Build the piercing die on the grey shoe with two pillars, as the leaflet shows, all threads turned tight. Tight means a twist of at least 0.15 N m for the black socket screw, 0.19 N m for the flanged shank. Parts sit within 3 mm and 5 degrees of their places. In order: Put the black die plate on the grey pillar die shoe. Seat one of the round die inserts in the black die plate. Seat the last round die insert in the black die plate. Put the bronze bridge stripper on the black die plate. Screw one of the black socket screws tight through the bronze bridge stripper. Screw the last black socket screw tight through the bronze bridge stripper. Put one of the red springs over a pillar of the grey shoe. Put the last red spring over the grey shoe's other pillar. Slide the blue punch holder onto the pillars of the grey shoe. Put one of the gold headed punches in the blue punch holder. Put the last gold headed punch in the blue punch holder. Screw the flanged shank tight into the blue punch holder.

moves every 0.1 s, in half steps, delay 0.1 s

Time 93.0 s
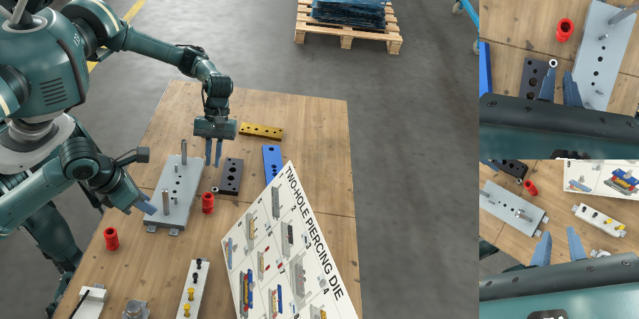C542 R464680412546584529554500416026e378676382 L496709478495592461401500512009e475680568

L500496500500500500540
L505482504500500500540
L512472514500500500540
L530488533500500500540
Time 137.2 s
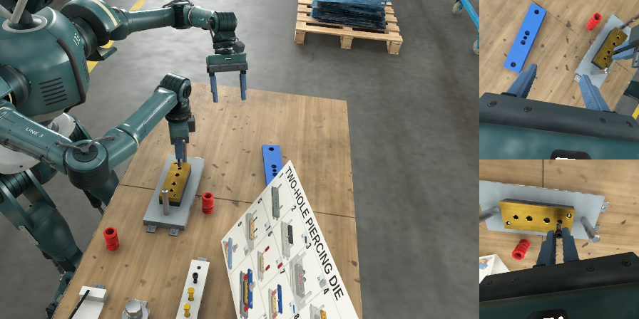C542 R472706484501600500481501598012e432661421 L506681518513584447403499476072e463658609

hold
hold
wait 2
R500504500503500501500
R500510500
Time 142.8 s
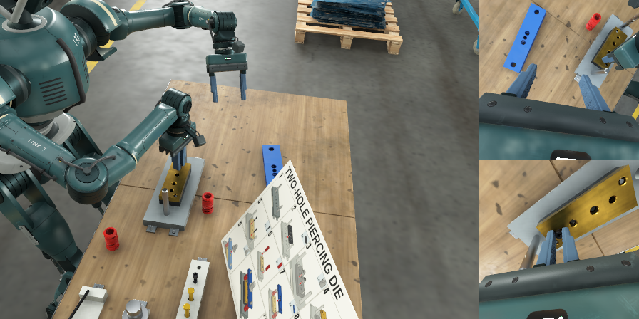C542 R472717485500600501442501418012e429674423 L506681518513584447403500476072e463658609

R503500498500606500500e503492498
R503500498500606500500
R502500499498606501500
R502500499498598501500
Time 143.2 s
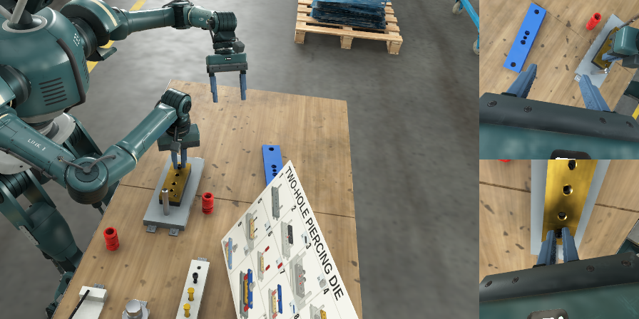C542 R472717485501600502401501486012e429675423 L506681518513584447403500476072e463659609

R502500499500560500500
R502500499500520500500
hold
hold
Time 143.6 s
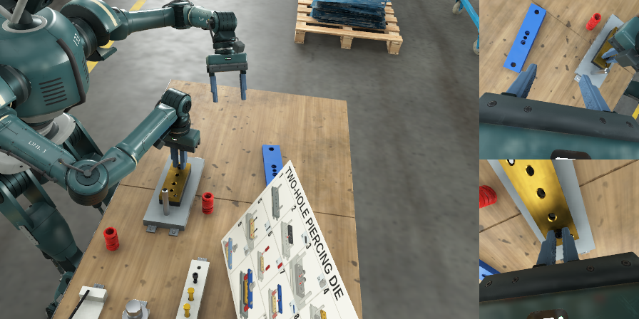C542 R472717485501600501405500532012e429677424 L506681518513584447403500476072e463659609

R502500499500454500510
R502500499500408500509
R500500500500392500500
R500500500499390498500
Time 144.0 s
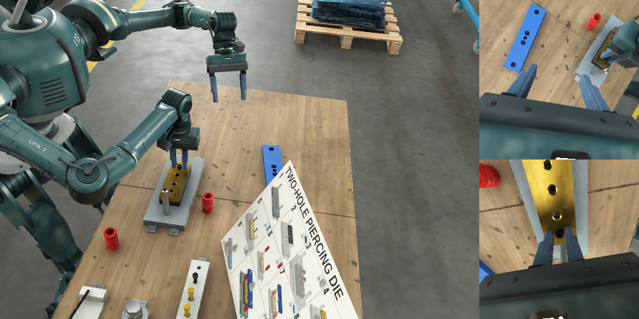C542 R472717484500600501400500498021e429675424 L506681518513584447403499476072e463659609

R500500500501390497500
R500500500500390500500
R500500500500390500500
R500498500500390500500
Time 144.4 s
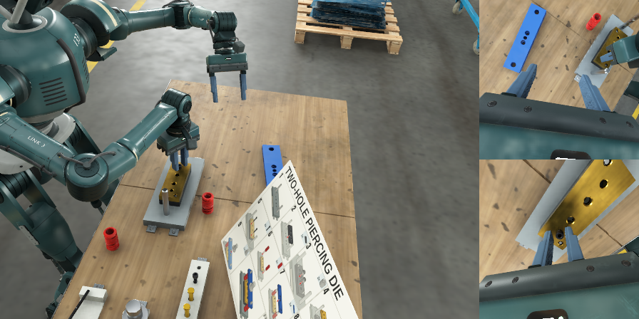C542 R472717484501600501434501425021e430670422 L506681518513584447403499476072e463659609

R500500500499392498500
R500500500499390498500
R500500500500390500500
R500498500500392500500
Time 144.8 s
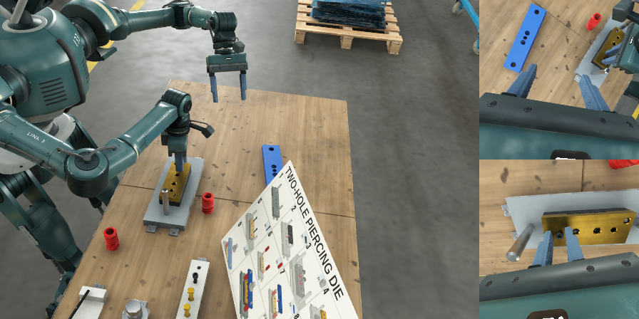C542 R472717485501600500513500401021e431666421 L506681518513584447403499476072e463659609

R499500498500392500500
R500500500502390499500
R500498500500390500500
R500498500499390498500
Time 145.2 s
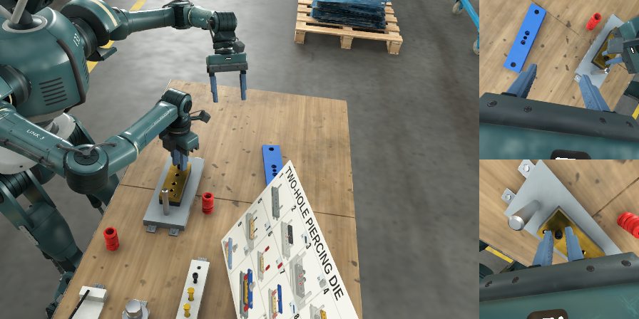C542 R472716484501600501582500442021e431663421 L506681518513584447403499476072e463659609

R500500500499390498500
R500500500500390500500
R500500500500390500500
R500500500500390500500
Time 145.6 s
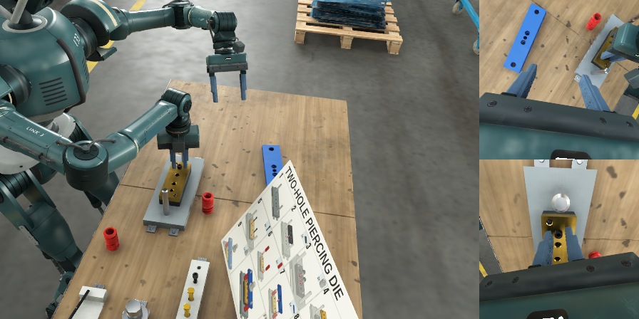C542 R472716484501600501598499522021e432661421 L506681518513584447403499476072e463659609

R500500500500392500500
R500498500500392500500
R500498500499390498500
R500500500499388498500
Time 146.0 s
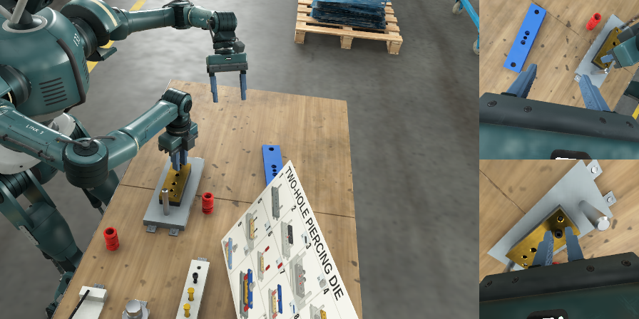C542 R472716484500600501550499587021e432659420 L506681518513584447403499476072e463659609

R500500500500390500500
R500500500500398500500
R500500500500436500500
hold
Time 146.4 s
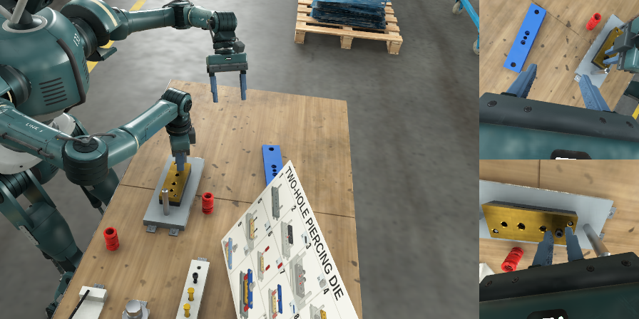C542 R472716484501600501470499595021e432657420 L506681518513584447403499476072e463659609

hold
R500500500500500500500
hold
R500500500500508500479
R500500500500546500500
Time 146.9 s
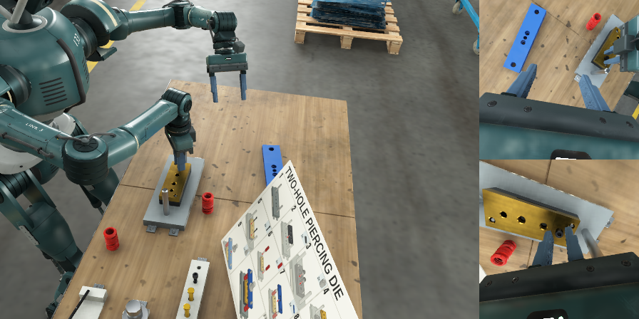C542 R472716484501600501461499592021e432657420 L506681518513584447403499476072e463659609

R500500500500588500500
R500500500500606500500
R500500500501608502500e497516499
R500500500501610502500
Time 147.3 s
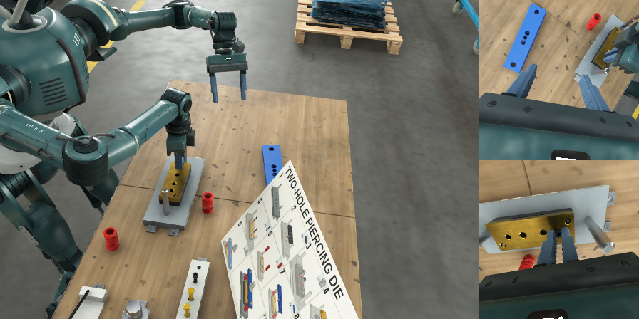C542 R472716484501600501515499599010e432658420 L506681518513584447403499476072e463659609

R500500500500610500500
R500500500500608500500
R501500502500608500500
R501500502500608500500
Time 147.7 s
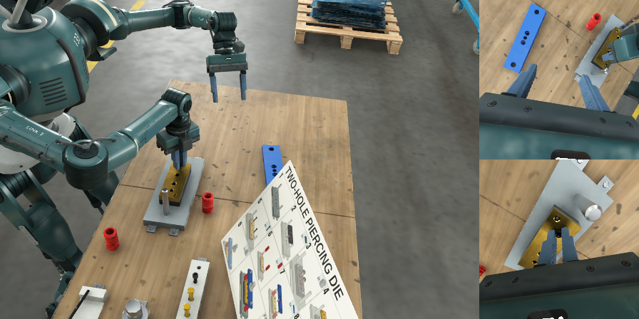C542 R472716484501600501584499555010e431660420 L506681518513584447403500476072e463658609

R501500502503610501500
R501500502502610499500
R501500502500610500500
R502500503500610500500
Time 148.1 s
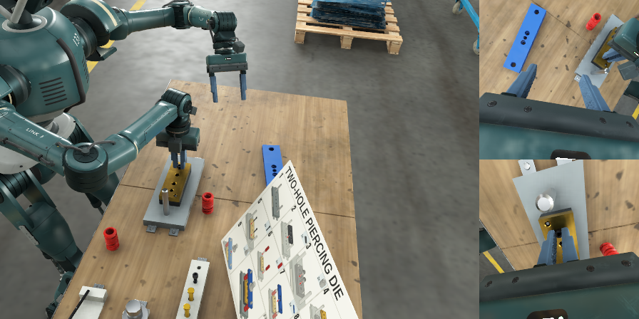C542 R472716484500600501597500475010e431662421 L506681518513584447403500476072e463658609

R504500502502610499500
R504500502502610499500
R504500502502606499500
R503500501502578499500
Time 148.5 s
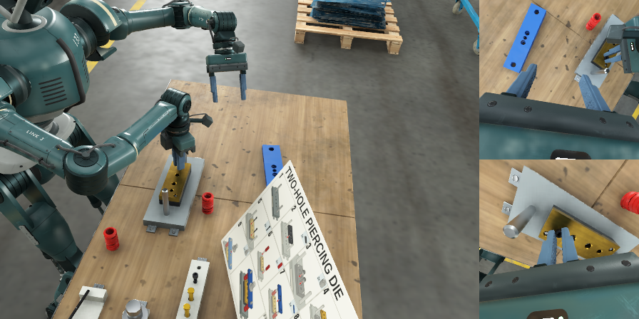C542 R471716484500600501547500412010e431665421 L506681518513584447403500476072e463658609

R503500501500550500500
R504500500500538500500
R504500500502536499500
R504500500502536499500
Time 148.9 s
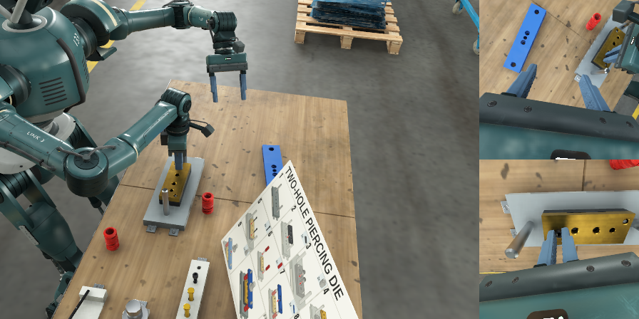C542 R471716484500600501502501400010e431666421 L506681518513584447403500476072e463658609

R504500500500536500500
R504500500500536500500
R504500500501536497500
R504500500501536497500
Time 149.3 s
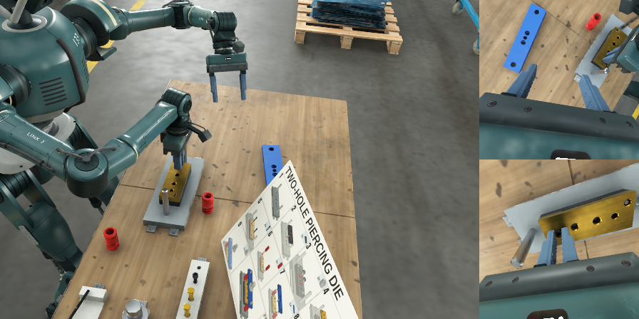C542 R471716484500600501474501403010e430667421 L506681518513584447403500476072e463658609

R504500500500536500500
R504500500500536500500
R504500500499540498500
R504500500499566498500
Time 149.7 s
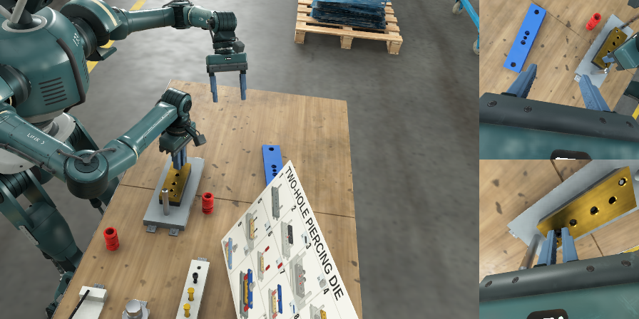C542 R472716485500600501449501414010e430668422 L506681518513584447403500476072e463658609

R504500500500596500500
R503500498500608500500
R503500498500610500500
R503500498500610500500e494526506
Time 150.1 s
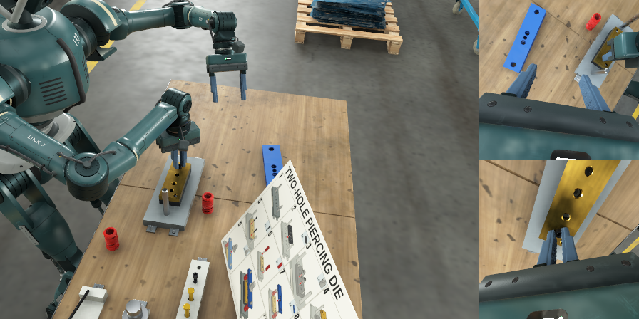C542 R472716485500600501408500462010e430671422 L506681518513584447403500476072e463658609

R502500499500600500500
R502500499500564500500
hold
hold
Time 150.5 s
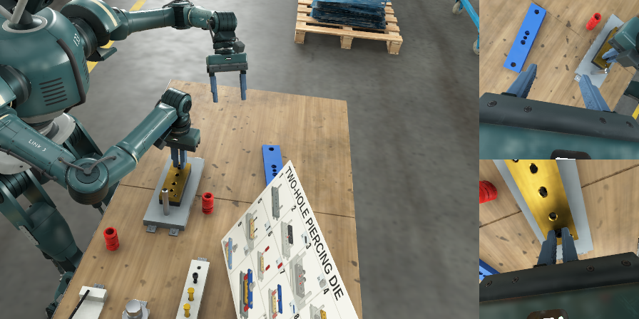C542 R472716485500600501404500529010e429675424 L506681518513584447403499476072e463659609

R502500499500500500500
R502500499500492500511
R502500499500454500500
R500500500499412498500
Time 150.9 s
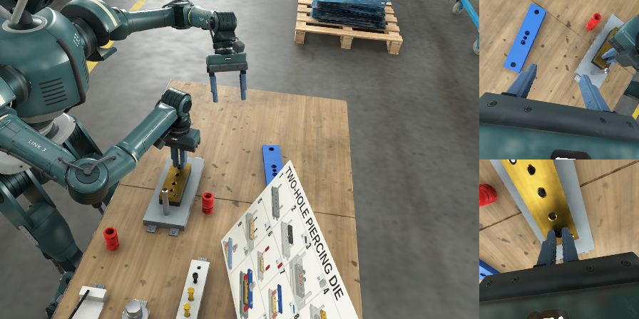C542 R472716485501600501404500528015e429675424 L506681518513584447403500476072e463659609

R500500500499394498500
R500500500500390500500
R500500500500390500500
R500500500500390500500
